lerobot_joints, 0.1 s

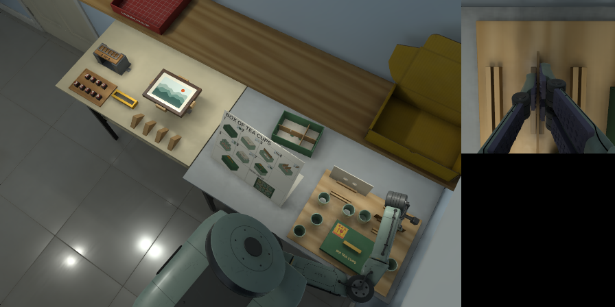R joints 78 97 -88 95 78 -94 -81, 702 -352 57, 5 -34 -94, -99 -13 -1, 2. Torso joints 609. Base. Camera 39 -130 1763, 25 30 -92, 65 -76 -7
{"j1.pos": 77.9, "j2.pos": 97.2, "j3.pos": -87.8, "j4.pos": 94.7, "j5.pos": 77.7, "j6.pos": -94.4, "j7.pos": -81.3, "grip.pos": 2, "t1.pos": 608.9, "forward.pos": 0.0, "left.pos": 0.0, "turn_left.pos": 0.0}

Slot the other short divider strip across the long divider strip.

{"j1.pos": 77.9, "j2.pos": 97.4, "j3.pos": -87.6, "j4.pos": 94.6, "j5.pos": 77.8, "j6.pos": -94.5, "j7.pos": -81.4, "grip.pos": 0, "t1.pos": 608.9, "forward.pos": -0.2, "left.pos": 0.0, "turn_left.pos": 0.0}
